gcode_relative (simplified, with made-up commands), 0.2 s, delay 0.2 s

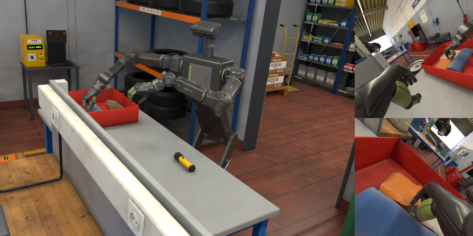R 530 -520 897, 6 -2 -100, 95 -30 7, 0, tips 15 38 123, 17 54 125, 7 45 63, -10 43 56, -22 42 51. L 567 -102 1080, 8 -41 -91, -60 70 -37, 32, tips 15 -24 124, 21 -70 125, 4 -70 125, -13 -71 121, -27 -73 109. Base. Camera 1909 1077 1670, -78 -52 -36, -58 81 8

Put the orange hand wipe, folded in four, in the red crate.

T1 G91 G1 X-1.1 Y0.1 Z-5.9 A0.6 B1.0 C-0.4 S0.0
T2 G91 G1 X0.0 Y0.0 Z0.0 A0.0 B0.0 C0.0 S31.4
